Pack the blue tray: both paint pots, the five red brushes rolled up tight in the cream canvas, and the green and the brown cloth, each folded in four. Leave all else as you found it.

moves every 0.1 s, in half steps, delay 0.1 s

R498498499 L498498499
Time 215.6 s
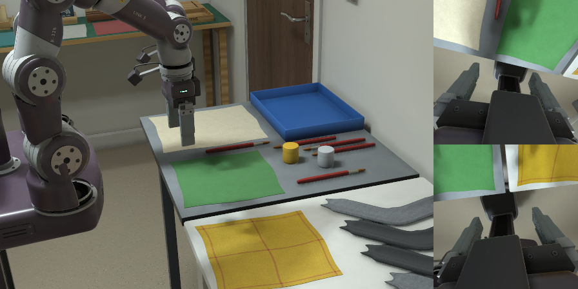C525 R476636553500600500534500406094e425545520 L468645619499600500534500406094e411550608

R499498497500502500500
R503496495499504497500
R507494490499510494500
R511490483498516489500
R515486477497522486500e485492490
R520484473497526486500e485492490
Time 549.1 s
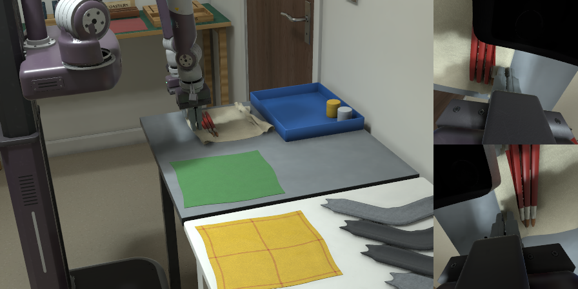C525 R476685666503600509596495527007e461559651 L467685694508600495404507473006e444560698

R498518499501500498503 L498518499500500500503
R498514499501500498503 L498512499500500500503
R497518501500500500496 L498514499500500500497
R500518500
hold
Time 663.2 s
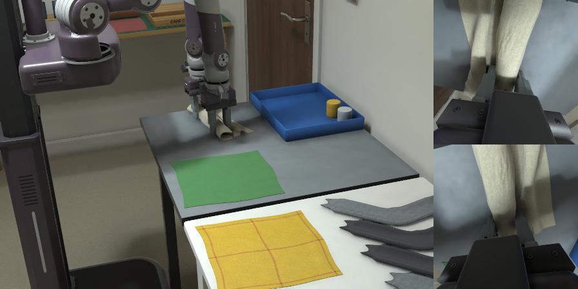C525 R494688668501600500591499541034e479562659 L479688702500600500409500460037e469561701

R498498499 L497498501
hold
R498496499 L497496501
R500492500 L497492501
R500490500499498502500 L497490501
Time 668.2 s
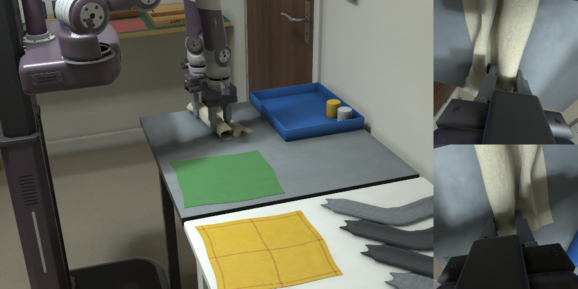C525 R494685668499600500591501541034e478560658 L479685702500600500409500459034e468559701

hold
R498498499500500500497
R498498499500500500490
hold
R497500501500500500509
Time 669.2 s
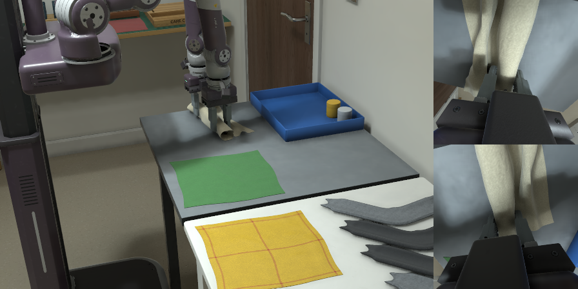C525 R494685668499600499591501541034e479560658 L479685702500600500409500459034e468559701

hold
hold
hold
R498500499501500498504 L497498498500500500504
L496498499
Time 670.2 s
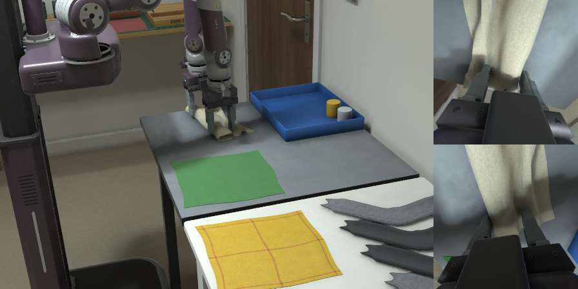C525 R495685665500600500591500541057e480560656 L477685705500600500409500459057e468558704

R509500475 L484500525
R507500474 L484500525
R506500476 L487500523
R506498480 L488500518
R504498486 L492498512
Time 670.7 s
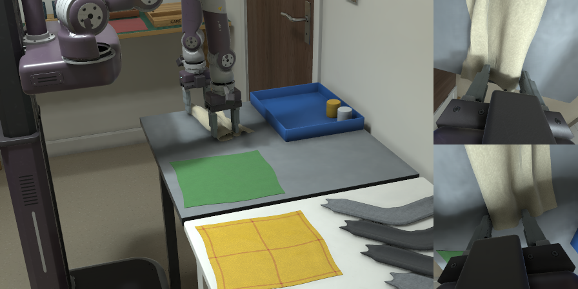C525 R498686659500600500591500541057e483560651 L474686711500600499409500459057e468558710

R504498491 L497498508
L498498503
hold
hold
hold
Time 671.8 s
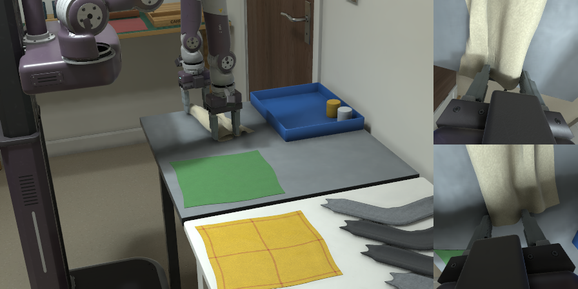C525 R497687657500600500591499541057e484561651 L473687712500600500409500459057e468560711

R498508499 L498506499
R498504499 L498504499
hold
hold
R498498499498500499496 L497498501500500500496
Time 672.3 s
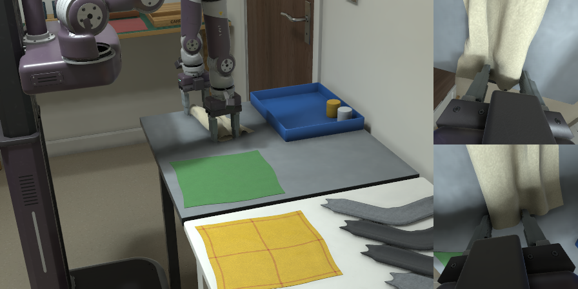C525 R497688657500600500591500541057e484562651 L473688712500600500409500459057e468561711

hold
R499498502500500500500
hold
hold
hold
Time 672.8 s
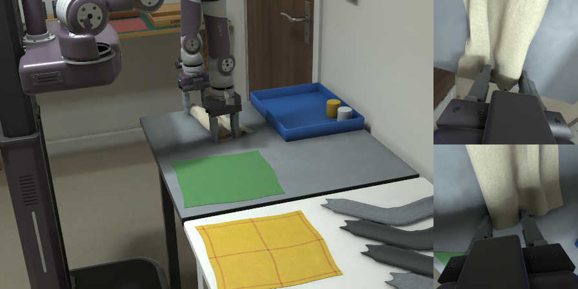C525 R497688658500600500591500541053e484562651 L473688712500600500409500459053e468561711

R498498499500500500495 L498500499500500500495
hold
L498498499
L498498499
hold
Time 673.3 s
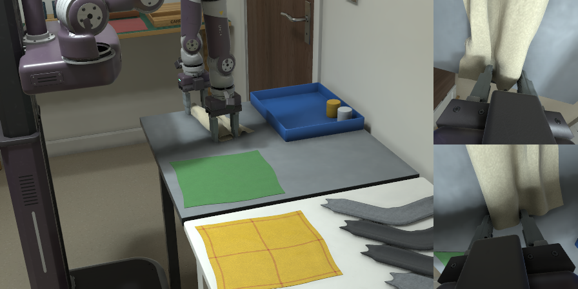C525 R497688658500600500591500541048e484562651 L473688712500600500409500459048e468561711

hold
hold
hold
hold
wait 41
R498500499500500500495 L498498499500500500495
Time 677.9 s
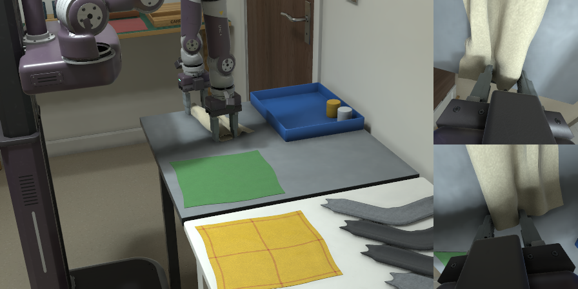C525 R497688658500600500591500541048e484562651 L473688712500600500409500459048e468561711

hold
R498498499 L498498499500500500497
R498498499500500500497
hold
hold
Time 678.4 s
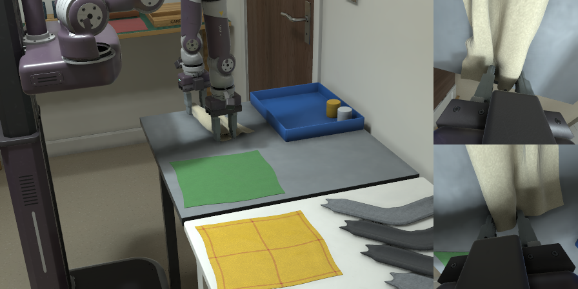C525 R497688657500600500591500541040e484562651 L473688712500600500409500459040e468561711

R498498499501500498497 L498500499501500498497
hold
R498498499500500500500
hold
hold
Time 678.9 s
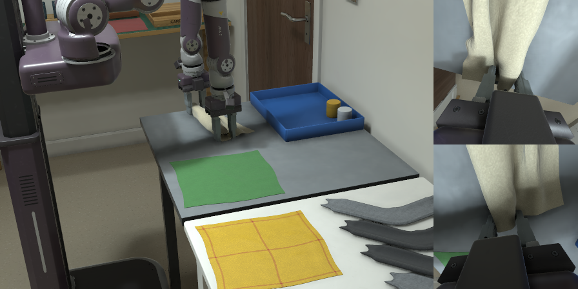C525 R497688657500600500591500541037e484562651 L473688712500600500409500459037e468561711

hold
R499498502500500500495 L498498499500500500495
hold
hold
hold
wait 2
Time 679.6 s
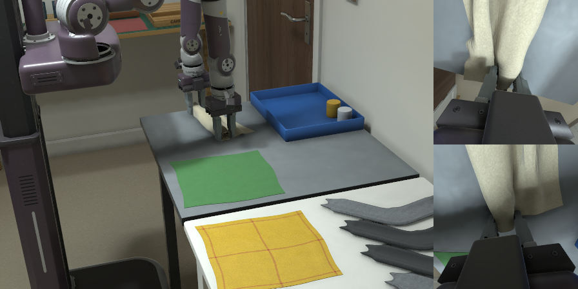C525 R497688658500600500591500541032e484562651 L473688712500600500409500459032e468561711

hold
hold
hold
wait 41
R498498499500500500495 L498498499500500500495
hold
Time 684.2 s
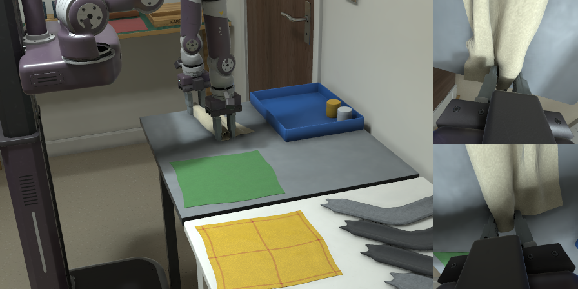C525 R497688658500600500591500541032e484562651 L473688712500600500409500459032e468561711

R498498499500500500497 L498498499500500500497
hold
R498498499500500500497 L498500499500500500497
hold
hold
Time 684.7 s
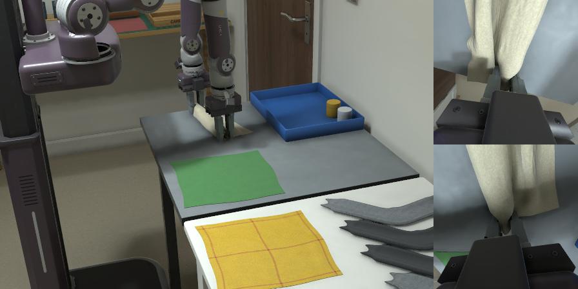C525 R497688658500600500591500541021e484562651 L473688712500600500409500459021e468561710

hold
R497500501501500498495 L498498499500500500495
hold
R498498499500500500497 L498498499500500500497
R498498499
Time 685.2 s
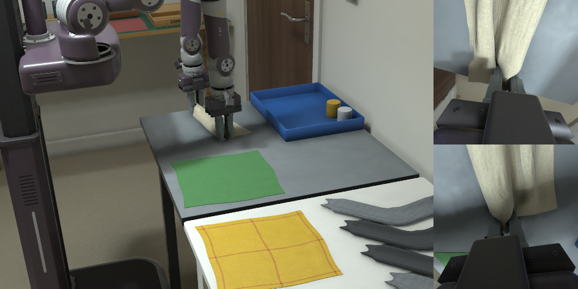C525 R497688658501600500591499541014e484562651 L473688712500600500409500459015e468561710

hold
hold
R498500499500500500496 L500500500500500500495
hold
R497498501
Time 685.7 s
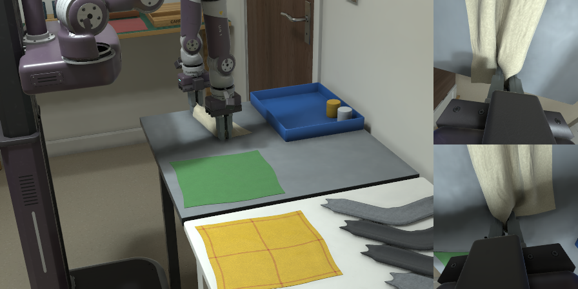C525 R497688657500600500591500541011e484562651 L473688712500600500409500459013e468561711

L498500499
R499500502500500500496 L498500499500500500495
L498500499498500499504
L498500499498500499504
hold
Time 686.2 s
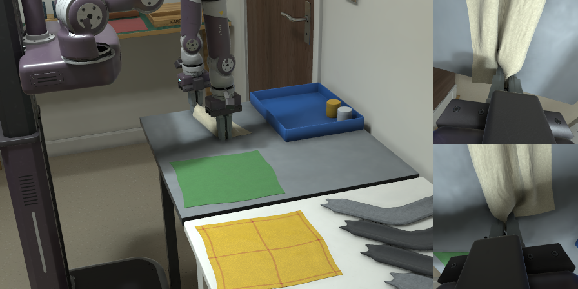C525 R497688658500600500591500541009e484562651 L473688712500600500409500459011e468561711

hold
hold
R497498501500500500495 L498500499500500500490
R497498501500500500495
R497500501
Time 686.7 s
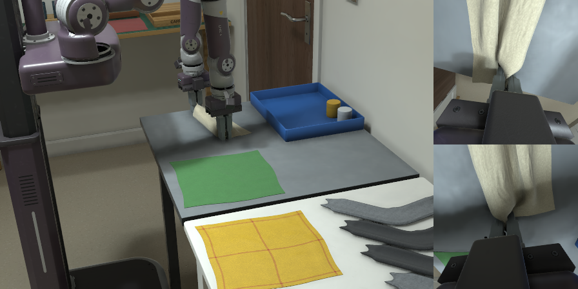C525 R497688657500600500591500541007e484562651 L473688712500600500409500458009e468561711

hold
hold
hold
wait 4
R497498501 L499500497
R497496501 L499498497
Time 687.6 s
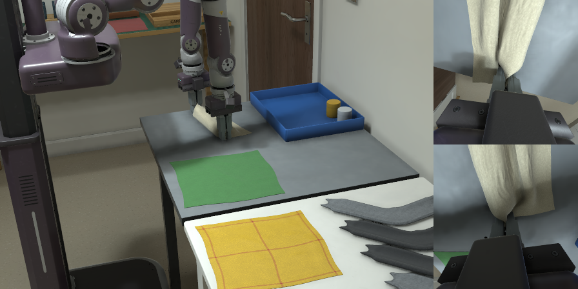C525 R497688657500600500591500541007e484562651 L473688712500600500409500458009e468561711

R497494501 L501494498
R499490502 L501488498500502500500
R499486502 L501486498
R499484502 L500484500
R497484501 L500484500502500501500
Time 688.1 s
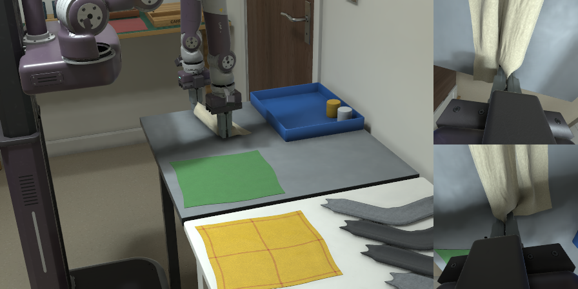C525 R498686658500600500591500541006e483559651 L473685712500600500409500459007e468558711

R498486499 L500486500
R500490500 L500490500
R500492500 L498492499
hold
hold
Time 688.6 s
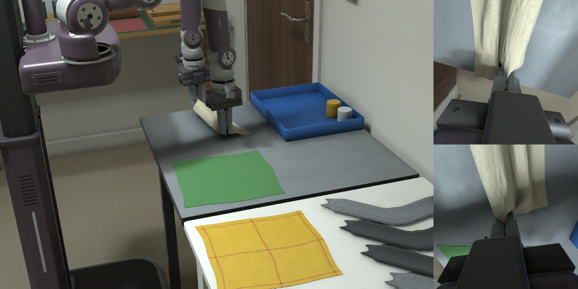C525 R498683658500600500591500541006e483557650 L473683712500600500409500459007e467556711

hold
hold
hold
R500494500 L500494500
R502488501 L502488501
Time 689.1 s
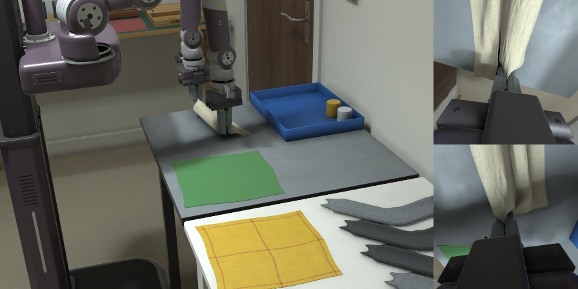C525 R498683658500600500591500541006e483557650 L473683712500600500409500459007e467556711

R503478502 L504478501
R505470503 L506470502
R511468502 L512466503498502499500
R517468504 L519468503
R523472501501502498500 L529472502501502498500
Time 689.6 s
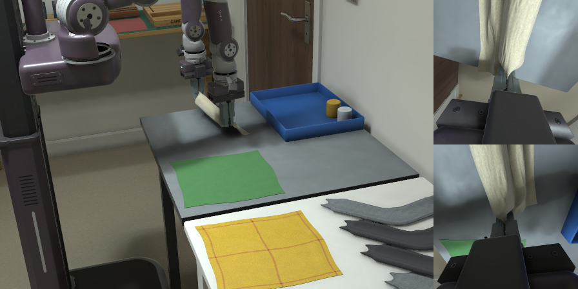C525 R501676658500600500591500541006e481552649 L476676713500600500408500460007e465550711

R529476500501504498500 L535476501501502498500
R530482498501504498500 L540480500501504498500
R532484499501504498500 L540484500501504498500
R533488497501504498500 L540490497501504498500
R533494497501504498500 L540494497501504498500
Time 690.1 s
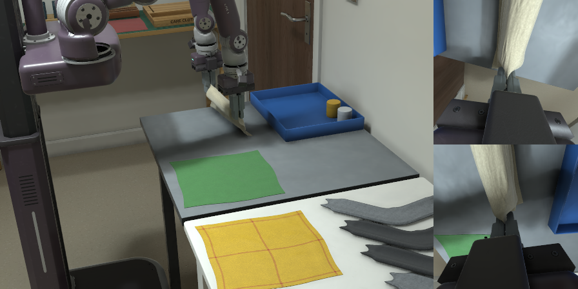C525 R509672658502600501592498538006e482550646 L487672714501600501407501463007e464548710

R532498495501506498500 L541498496499504497500
R532500492501506498500 L542500494499506497500
R532502492501504498500 L542500494
R533502493501504498500 L542500494501504498500
R533502493501504498500 L542502494501504498500
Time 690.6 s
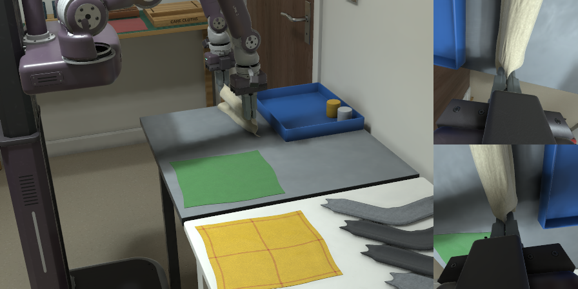C525 R518673656503600501594497534006e485553643 L498672713502600501406502467007e466552709

R532502495501506498500 L542502494499506497500
R531504496 L543504497499506497500
R532504499499504497500 L542504501501504496500
R532506502499504497500 L541506503501504496500
R533508505501504498500 L541508503499504497500
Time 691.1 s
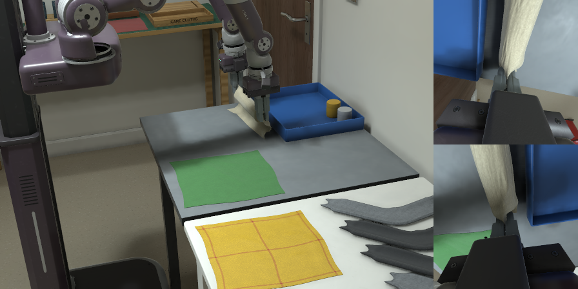C525 R527674656504600501595496530006e487559641 L509674713504600501404504471007e468558708

R533508505502504497500 L541508503499504497500
R534506506502504497500 L540506505499504497500
R536504507 L542504506501502496500
R538502511501502496500 L541502507
R539502513 L541502510502500497500
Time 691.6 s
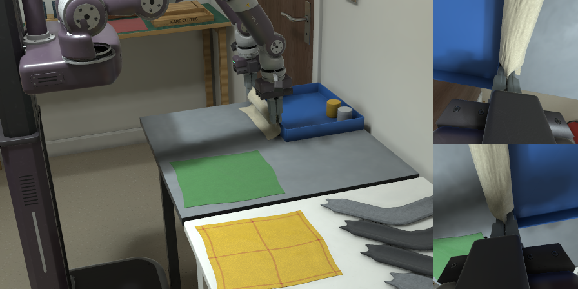C525 R537676657506600502596494527006e489566640 L521676715505600501404505473007e470567709

R539502513 L540502512
R537502512 L537502510499500497500
R533500512 L533500507
R525500509 L524502506
R517502506 L517504504
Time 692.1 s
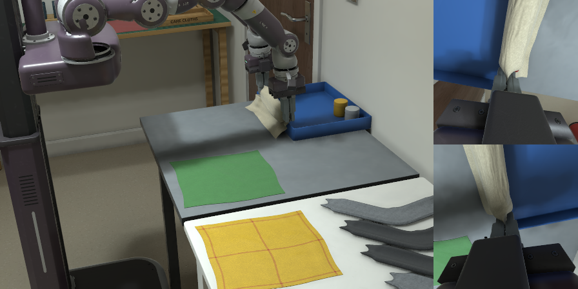C525 R546677660506600502596494527006e490576640 L529677717506600502404506473007e471577710

R505504503501500498500
hold
hold
hold
hold
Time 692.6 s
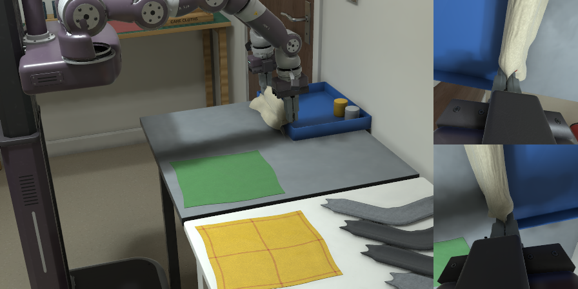C525 R547677660507600502596493527006e490577640 L531677718507600502404507473007e471579710

hold
hold
hold
hold
hold
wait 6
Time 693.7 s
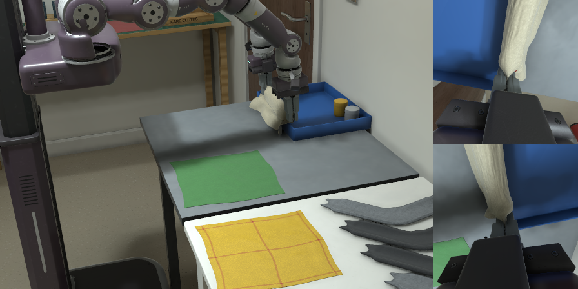C525 R547677660507600502596493527006e490577640 L531677718506600502404507473007e471579710

R497500501 L498498499
R497498501 L498496499
R497496501 L498492499
R496492502 L497488501501500498500
R499490502 L499486502
R503490502 L502490501
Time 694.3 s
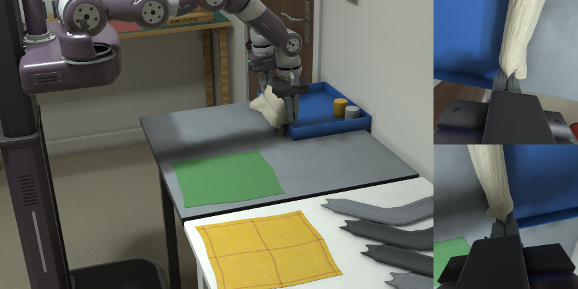C525 R547676660507600502596493527006e490576640 L531676718507600502404507473007e471577710

R508492503 L506494502
R508496503 L508496503
R509498504 L509498504
R508500503 L511498502
R508500503 L508500503
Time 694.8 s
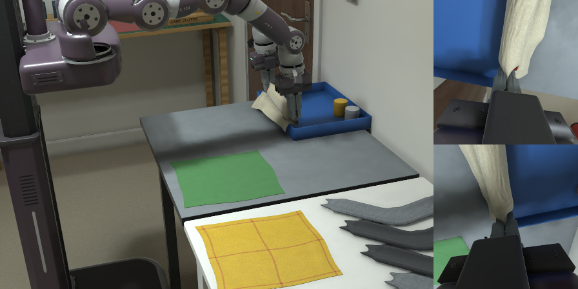C525 R550675661507600502596493527006e491580640 L534675719507600502404507473007e471581711

R505502503 L504502501
R502506501 L502508501
R499508502500500500500 L500510500500500500500
R497510501 L498510499
R497510501 L498508499
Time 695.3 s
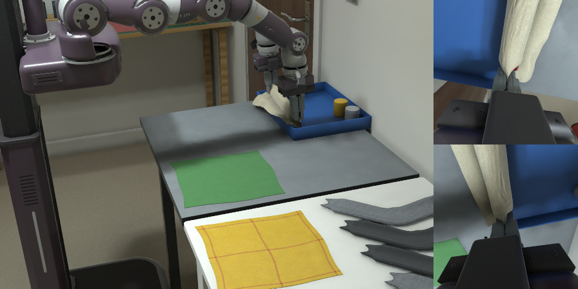C525 R551677661506600502596493527006e490585640 L535677719507600502404507473007e470587711

R497510501 L496510499
R496510499 L496510499499500502500
R497508501500500500500 L496508499
R497508501 L494510498
R496510499 L494510498
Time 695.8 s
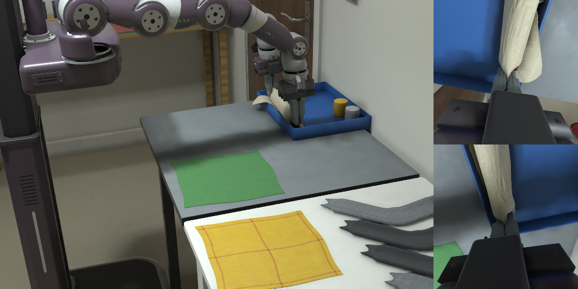C525 R552680661506600501596494527006e490590640 L536680719506600502404506473007e469593711

R496508499 L494508498
R496508499 L494506498
R494510498 L494508498
R496508499 L492508497
R496504499 L494504498
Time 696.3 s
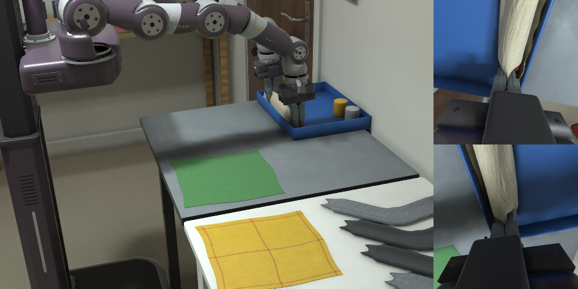C525 R551684661506600501596494527006e489594640 L535683719506600502404506473007e469597711

L494500498
hold
R496498499
hold
hold
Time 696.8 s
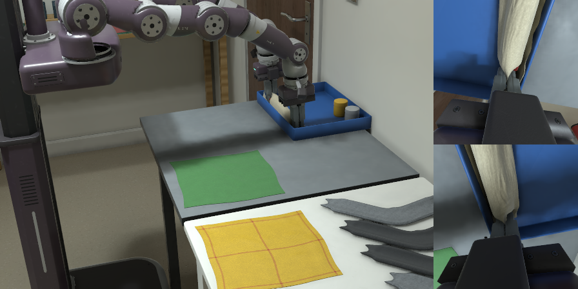C525 R552684661506600501596494527006e489595640 L535684719506600502404506473007e469597710

hold
hold
R494498498 L496498499501500498500
L497500501
R492500497501500498500 L497502501499500497500
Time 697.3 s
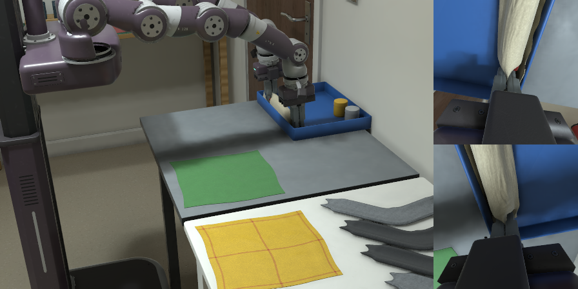C525 R552684661506600502596494527006e489595640 L535684719506600502404507473007e469597710

R489504498502500497500 L494504498501500496500
R489504498 L494504498
R492506497 L492506497
R492506497 L492506497
R494506498 L494504498
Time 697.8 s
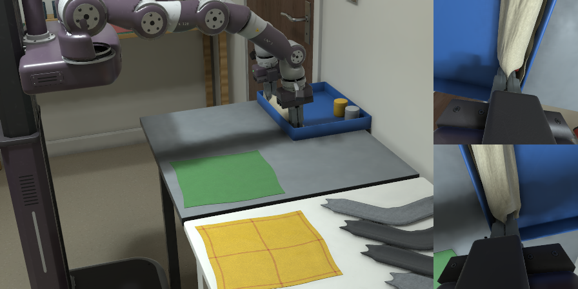C525 R551685661508600503596492527006e490591640 L535686719508600503404509473007e469595710

L496502499
hold
hold
hold
R494502498
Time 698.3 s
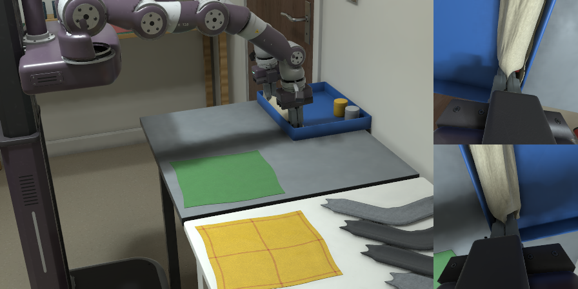C525 R550686661508600503596492527006e490592640 L535686719508600503404509473007e469596710

R491502499 L491500499
R489502498 L489500498
R488502497 L488498497
R488502497 L489498498
R488502497 L488500497500500500500
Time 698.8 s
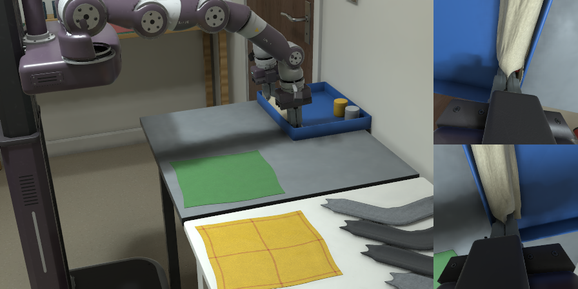C525 R549686661508600503596491527006e490589640 L533686719508600503404509473007e470591710

R488502497 L489498498
hold
hold
hold
hold
